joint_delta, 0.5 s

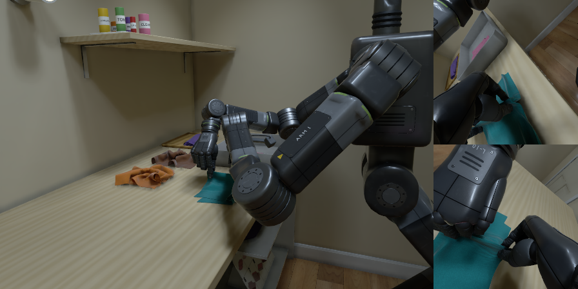R joints 52 12 -46 75 71 -83 -47, 486 11 847, -7 0 -100, 0 100 0, 0, tips 15 38 125, 17 52 126, 7 45 63, -10 43 56, -22 42 51. L joints 42 28 -55 112 59 -71 -30, 385 6 839, 17 0 -98, -1 100 0, 0, tips 14 -42 124, 16 -56 126, 7 -45 63, -10 -43 56, -22 -41 51. Torso joints 294. Base. Camera 85 926 1191, 37 -90 -24, -93 -38 -2

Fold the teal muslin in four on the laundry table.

R548503517531521449537500t504533485i506469484m500499501r500500500l501499501 L564488528534539432556500t504471486i506529485m500500500r500500500l501501501 B500500500
